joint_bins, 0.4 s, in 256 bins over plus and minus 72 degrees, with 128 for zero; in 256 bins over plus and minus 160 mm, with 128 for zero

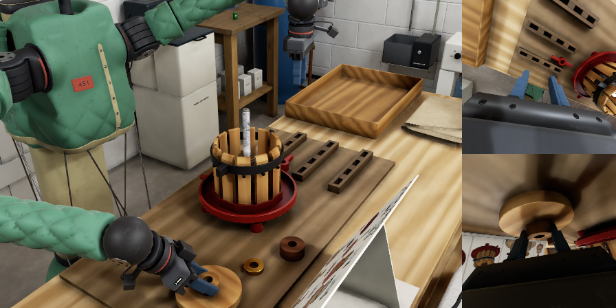R joints 85 51 -88 80 -63 56 -48, 959 -304 908, 27 61 -74, -92 40 0, 44. L joints 128 51 -118 104 113 -87 67, 745 296 1114, 0 0 -100, 34 -94 0, 40. Torso joints 574. Camera 1528 -812 1629, -60 63 -49, 73 68 -3

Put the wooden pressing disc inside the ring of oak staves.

136 128 126 133 128 130 136 79 128 128 128 128 128 127 128 92 125
